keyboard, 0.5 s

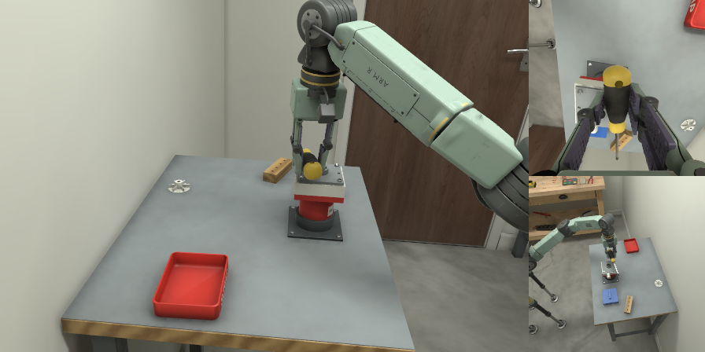R 95 305 716, -1 99 13, -100 0 -8, 32. Base. Camera 473, 2 43 90, 100 -4 0

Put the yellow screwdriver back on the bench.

> x32 B 44 -33 0.0
